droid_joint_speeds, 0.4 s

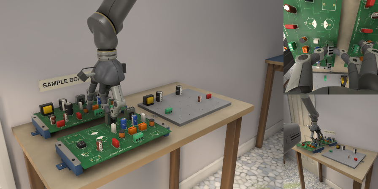R joints -7 51 -17 90 7 49 7, 665 -62 73, 1 0 -100, 77 -64 1, 13, tips 0 -21 175, 30 94 176, 0 16 177, -30 94 177. Torso joints 850. Base. Camera 395 658 404, 21 -92 -34, -98 -21 -2

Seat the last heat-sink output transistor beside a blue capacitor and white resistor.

[-0.01, -0.02, 0.00, 0.01, -0.01, 0.01, 0.00, 1.00, 0.000, 0.000, 0.000, 0.000, 0.000, 0.000, 0.000, 0.000, 0.000, 0.000, 0.000, 0.000, 0.000, 0.000, 0.000, 0.000]
